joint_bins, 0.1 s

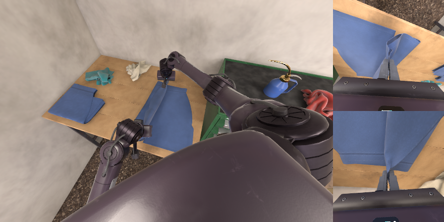R joints 49 31 -38 45 -49 -50 97, 673 -385 862, 32 -22 -92, 57 82 0, 5. L joints 3 5 -45 113 -20 -86 31, 393 -77 935, 35 -24 -90, 57 82 0, 3. Torso joints 813. Base. Head -32 57. Camera 113 -40 1510, 46 -28 -84, -52 -85 0

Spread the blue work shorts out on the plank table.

128 128 128 128 128 128 128 8 128 128 129 128 128 128 128 0 128 119 116 131 128 128
